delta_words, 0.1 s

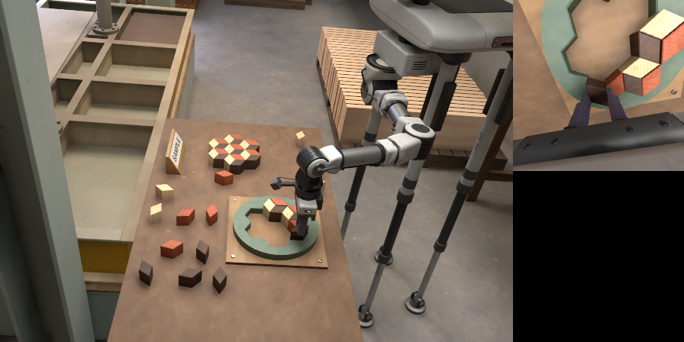R 207 952 1037, 1 100 0, -1 0 100, 30. Base. Camera 1020, 5 59 80, 100 -9 0

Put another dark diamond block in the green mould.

R down 4 close 30 B500500500
